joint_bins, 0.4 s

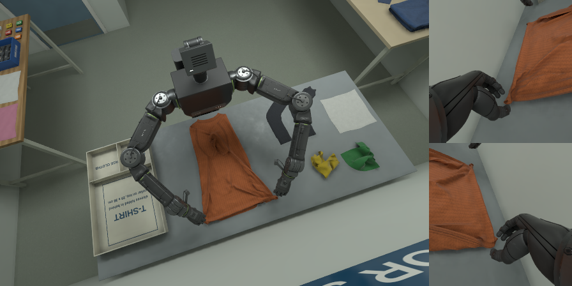R joints 85 48 -99 79 99 -41 -16, 619 -221 94, -1 0 -100, 74 67 -1, 27, tips 13 21 104, 17 61 105, 3 61 105, -11 62 102, -23 64 92. L joints 90 48 -107 80 103 -37 -15, 617 224 95, 0 0 -100, -75 66 0, 24, tips 13 -22 104, 18 -59 105, 3 -59 105, -10 -60 102, -23 -62 92. Torso joints 708. Base. Camera 672 -73 1187, -35 4 -93, 30 95 -7

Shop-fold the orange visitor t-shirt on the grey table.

109 109 150 90 162 103 46 103 128 124 128 128 128 128 128 129 128 128 128 128 128 128 128 106 112 153 97 159 107 54 88 128 138 130 128 124 128 128 126 129 128 128 128 128 128 128 128 128 128 128
